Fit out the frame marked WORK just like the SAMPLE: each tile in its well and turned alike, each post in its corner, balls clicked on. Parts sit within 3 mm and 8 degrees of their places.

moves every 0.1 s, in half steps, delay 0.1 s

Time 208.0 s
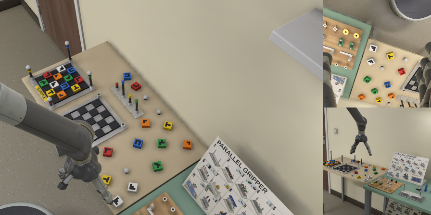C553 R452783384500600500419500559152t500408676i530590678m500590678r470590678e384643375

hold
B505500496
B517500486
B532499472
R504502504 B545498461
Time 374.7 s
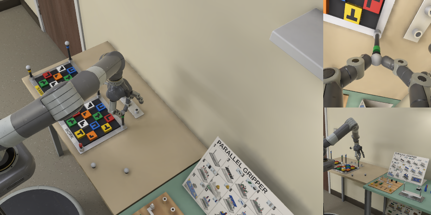C553 R472833499513599489561501579015t500479675i530595676m500517677r470595676e435721422

R499484498
R501492502
hold
hold
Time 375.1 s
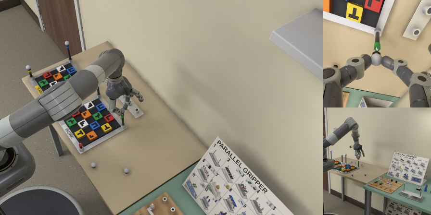C553 R472830499513599489561501579015t500479675i530595676m500517677r470595676e434720421

hold
R498506501
R496514502
R496516502
R500514500
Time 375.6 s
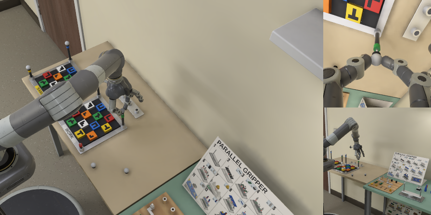C553 R472831499513599489561501579015t500479675i530595676m500517677r470595676e435721421

R504512498
R503510496
R501510497
R500510500
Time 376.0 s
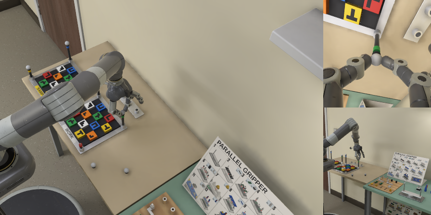C553 R472834499513599489561501579015t500479675i530595676m500517677r470595676e436722422

hold
R500502500
hold
hold
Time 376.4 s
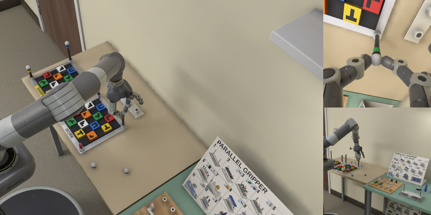C553 R472835499513599489561501579015t500479675i530595676m500517677r470595676e436722422

R500510500
R500516500
R499520498
R499526498
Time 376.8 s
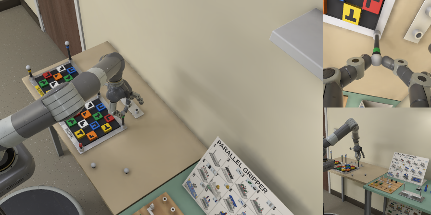C553 R472835499513599489561500579015t500479675i530595676m500517677r470595676e436723422

R499526498t500521491m500466483
R499524498
R501514497
R500502496
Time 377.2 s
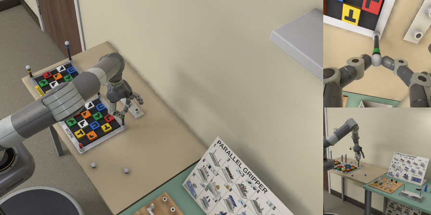C553 R472835499513599489561500579015t500479674i530595676m500517677r470595676e436723423

R501494497e501502493
R499490498
R500490500
hold
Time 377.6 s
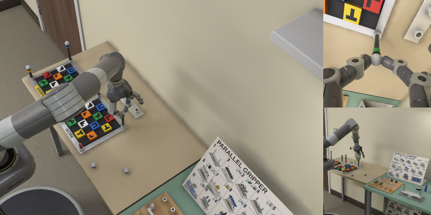C553 R472834498513599489561501579015t500478675i530595676m500516677r470595676e436723421

hold
hold
R499506498t500517493m500475488
R500512500t500506498m500491497
Rt500499500m500501500
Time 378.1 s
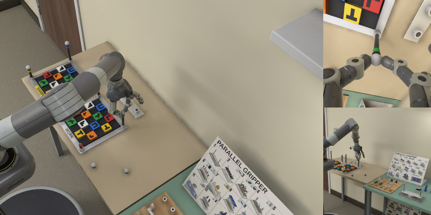C553 R472834498513599489561501579015t500478675i530595676m500516677r470595676e436722421

Rt500498500m500502500
Rt500497500m500503500
Rt500496500m500503500
Rt500492500i500515492m500508500r500514493
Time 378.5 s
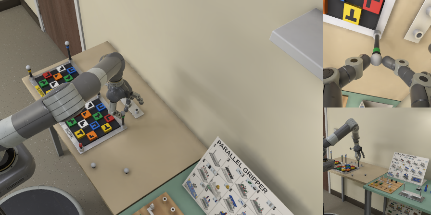C553 R472835499513599489561501579019t500477675i530595676m500519678r470595676e436723422

Ri500517491r500517491
Rt500497500i500517490r500517490
Rt500500501i500515489r500516489
Ri500513490r500513490
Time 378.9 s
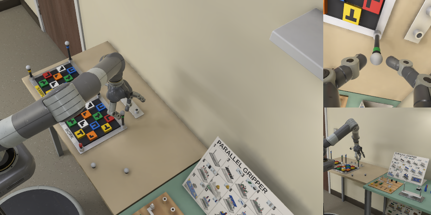C553 R472835499513599489561501579034t500469675i530610668m500527678r470610668e437723422

R500496500i500510492r500510492
R500484500i500506495
R500472496
R501464475500504500500r500502499
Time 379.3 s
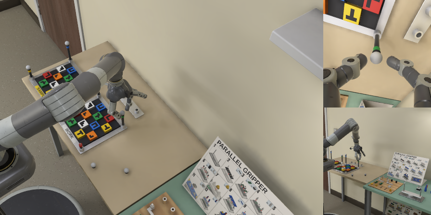C553 R472835499513599489561501579034t500470676i530623659m500527678r470622659e436722422

R506460450500510500500
R510470417502516499500e470470439
R513484393502522499500e464472424
R514500381502526499500e462478425
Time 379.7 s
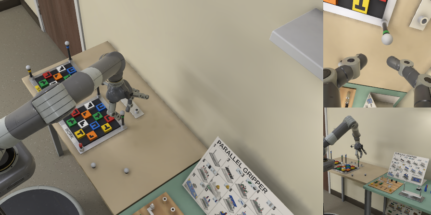C553 R473826488513599489566500575034t500470676i530624657m500527678r470625657e430716413

R513512379501528497500e464484433
R515526383499530498500e472490440
R514542386500530500500e480500447
R513560395501528497500e493512454
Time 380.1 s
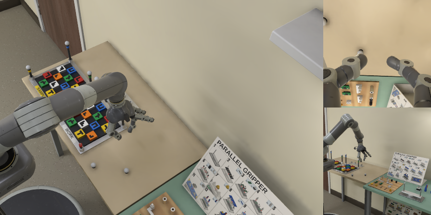C553 R477828462512598488581497559034t500470676i530624657m500527678r470625657e422712397

R511574410501526497500e508522462
R508584436499522498500e526532476
R504586460499516498500e535538489
R501568484499508498500e530532498
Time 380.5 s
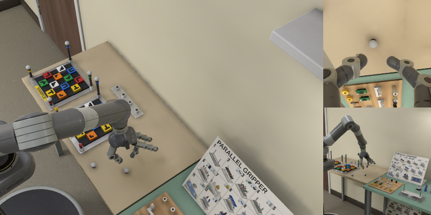C553 R479844442510598486591496542034t500470676i530624657m500527678r470625657e424717389

R500542496499504498500
R500518500
hold
R498500501
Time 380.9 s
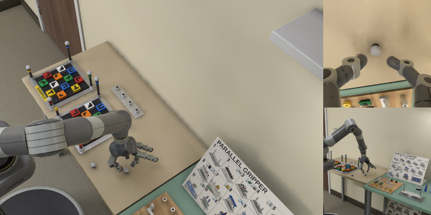C553 R479855440510598485593496537034t500470676i530624657m500527678r470625657e429722389

hold
R500502500
R500512500
R500524500
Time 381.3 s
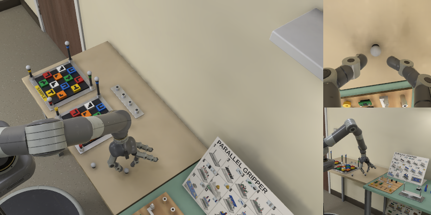C553 R479855440510598485593496538034t500470676i530624657m500527678r470625657e429722389

R500528500
R498528501t500505500m500497501
R498520501t500512500m500489501
R500512500m500489500
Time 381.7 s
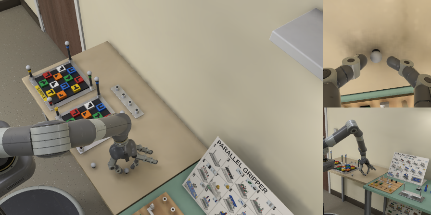C553 R479861440510598485593496538033t500471676i530624657m500527678r470625657e432725390

R500506500t500503499i500499501m500496499r500499501
Rt500502499i500496503m500497498r500497503
Ri500495504r500496504
Ri500495504m500497499
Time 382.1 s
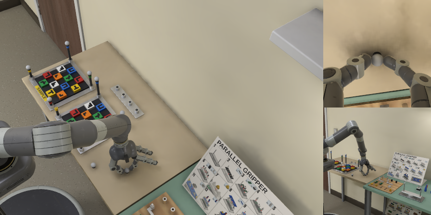C553 R479862440511598485593496538020t500478676i530623658m500521678r470624658e433726390

Ri500496504
hold
hold
R500498500i500501499r500499501
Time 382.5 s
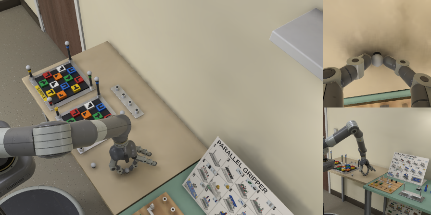C553 R479862440511598485593496538019t500478676i530618663m500521678r470621660e433726390

R500486500
R496472502500504500500e486486494
R477456512502522499500i500499500e478472500
R453446523500542500500e470460513
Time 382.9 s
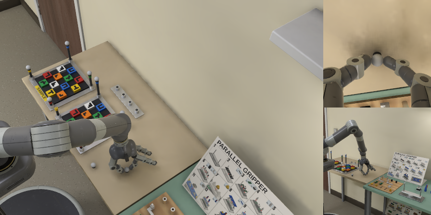C553 R479860440510598485593496537019t500478676i530618662m500521678r470620661e431724389

R434446533500560500500i500497502e471460523
R421456539500572500500e473464527
R419464540500576500500e478470527
R421470539499576503500e480474523
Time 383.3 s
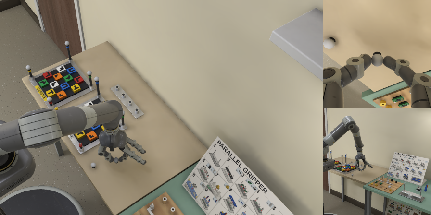C553 R465848446505598483600494495019t500478676i530616664m500521678r470620661e425715394

R421474539501576502500e481476521
R420476538501576502500e481478516
R417478539501576502500e479478515
R413482541501574502500
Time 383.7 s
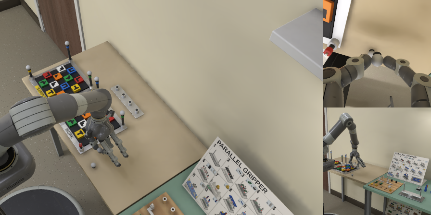C553 R448842455495598483580494441019t500478676i530615664m500521678r470620661e420709398

R418486541501564502500
R428492536502550504500
R451504522502530504500e496496506
R477514512501514502500e510506502
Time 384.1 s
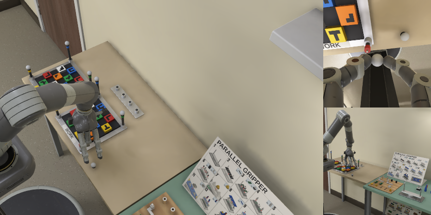C553 R430839463487598488544494410019t500478676i530615664m500521678r470620661e414704403

R492518506
R496518502
R500510500
hold
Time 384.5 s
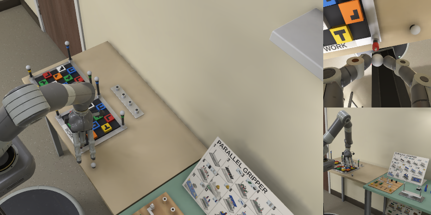C553 R426842465486598489538495408019t500478676i530615664m500521678r470620661e416706404

R500500500502500499500
hold
hold
R504504503499500503500t500504499i500501500m500495499
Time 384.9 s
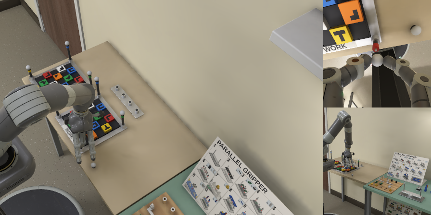C553 R426843464486598489538495408019t500478676i530615664m500521678r470620661e416706404

R504510504t500511496i500498501m500484494r500499501
R504514503499500503500t500519492i500494504m500472488r500496503
R500512500t500523489i500494504m500466483r500493505
R496510500i500492505r500492506
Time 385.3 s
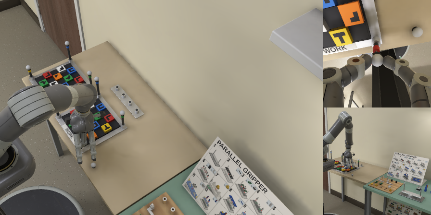C553 R427845465484598489538495408016t500480675i530613666m500519678r470619662e419708405

R495510498t500523490i500492505r500492506
R497512499i500492505m500466483r500492505
R500510500i500492505r500495503
R500506500i500493504
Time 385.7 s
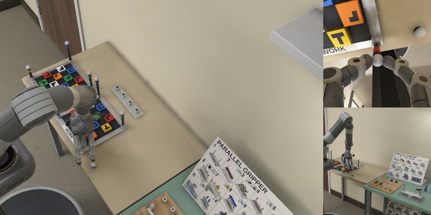C553 R426847465484598489538496408015t500481675i530604672m500519678r470609670e421709406

Rr500496502
hold
Ri500498500r500495503
Ri500498500r500495503
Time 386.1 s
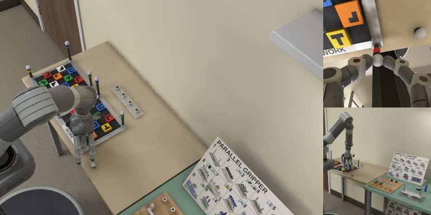C553 R426847465484598489538496408015t500481675i530598675m500519678r470604672e421709406

R500508500
R500516500t500522491i500498501r500498501
R499520498
R499524498
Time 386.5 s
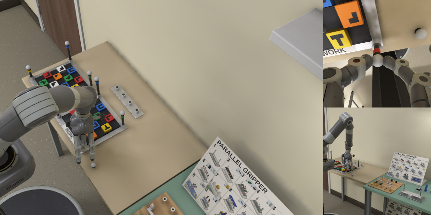C553 R426848465484598489538495408015t500481675i530596675m500519677r470599675e421709406

R499524498
R499522498500500500500
R499512498e509508496
R499500498
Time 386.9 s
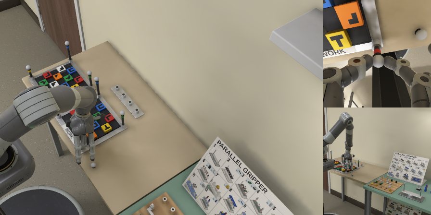C553 R427848465485598489538495408015t500482674i530594676m500520677r470599675e422709407

R499494498
R497488499
R497490499
hold
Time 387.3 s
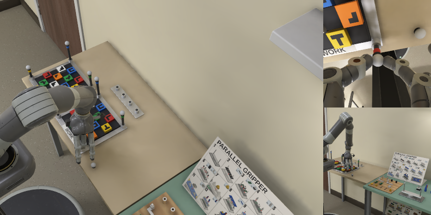C553 R426847465484598489538495408015t500481675i530594676m500520677r470599675e420708406

hold
R500506500t500516493m500473488r500499500
R500512500t500506498m500490497
R500508500t500499500m500501500r500501500
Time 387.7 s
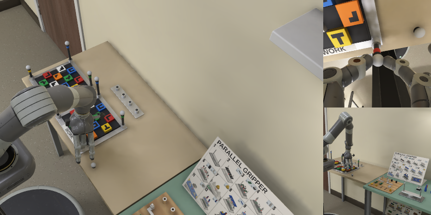C553 R426847465484598489538495408015t500481675i530594676m500520677r470599675e420708406

R500500500t500498500m500502500r500501500
Rt500497500m500503500
Rt500496500m500503500
Rt500491500i500515492m500506500r500512493
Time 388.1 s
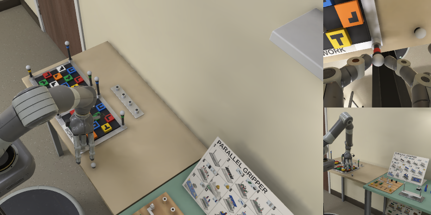C553 R426848465484598489538495408021t500479675i530594676m500523678r470600675e421709406

Ri500517491m500504500r500514491
Ri500517490r500513491
R500498500i500516489r500510493
R500486500i500514490r500512490
